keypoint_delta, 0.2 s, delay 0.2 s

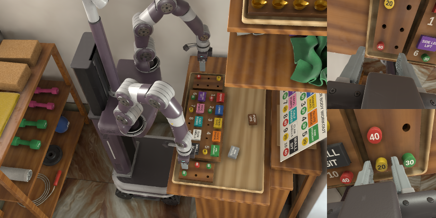R -60 1617 837, -1 100 0, -17 0 -99, 36. L 57 1525 1368, -1 100 -1, -17 -1 -99, 60. Base. Camera 2443, -8 81 58, 99 10 0

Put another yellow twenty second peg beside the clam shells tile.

R499505501501500499501500499 L500500500 B500500500
